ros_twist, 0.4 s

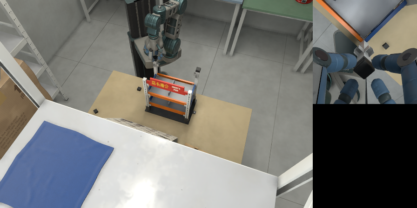R 329 -96 382, -1 -1 -100, -70 -71 1, 39, tips 0 -30 157, 28 0 157, 0 28 157, -28 0 157. Base. Camera 1307 -451 1481, -50 18 -85, 39 92 -4

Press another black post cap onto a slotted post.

twist: {linear: {x: 0.079, y: -0.136, z: 0.046}, angular: {x: -0.01, y: 0.00, z: 0.00}}
gripper: {position: 0.041}
thumb: {thumb_x: 0.000, thumb_y: 0.006, thumb_z: 0.002}
index: {index_x: -0.002, index_y: 0.000, index_z: 0.000}
middle: {middle_x: 0.000, middle_y: 0.000, middle_z: 0.000}
ring: {ring_x: 0.000, ring_y: 0.000, ring_z: 0.000}
cmd_vel: {linear: {x: 0.000, y: 0.000}, angular: {z: 0.000}}
